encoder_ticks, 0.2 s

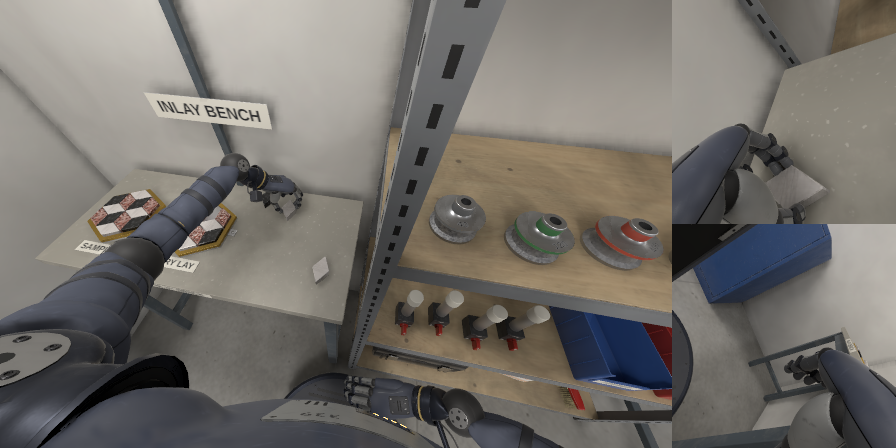R joints -7 49 -62 113 -109 23 82, 189 -60 708, 34 34 -88, -38 90 20, 96, tips 15 -12 123, 21 106 124, 4 106 125, -13 107 122, -28 104 102. L joints 43 38 -39 67 78 -61 -47, 624 278 844, 1 -2 -100, -62 78 -2, 38, tips 15 -20 124, 24 -73 125, 6 -73 125, -10 -40 64, -21 -39 58. Torso joints 736. Base. Camera 124 15 1441, 61 12 -78, 20 -98 0
1973,2608,1345,3334,804,2304,2982,96,15,-12,123,21,106,124,4,106,125,-13,107,122,-28,104,102,2532,2485,1608,2808,2935,1351,1519,38,15,-20,124,24,-73,125,6,-73,125,-10,-40,64,-21,-39,58,736,0,0,2048

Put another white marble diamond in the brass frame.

1973,2608,1345,3334,804,2305,2982,96,15,-12,123,21,106,124,4,106,125,-13,107,122,-28,104,102,2533,2485,1608,2808,2935,1350,1519,23,16,-36,121,23,-65,124,6,-64,123,-10,-40,61,-20,-39,56,736,0,0,2048
